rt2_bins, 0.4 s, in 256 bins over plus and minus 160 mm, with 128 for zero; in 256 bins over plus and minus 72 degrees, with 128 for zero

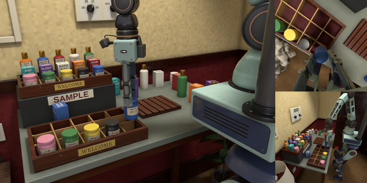R 300 234 935, 0 -2 -100, 76 -66 1, 44. Base. Camera -311 536 1192, 83 -45 -33, -48 -88 -2

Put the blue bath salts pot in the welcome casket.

0 121 134 121 128 128 134 181 128 128 128
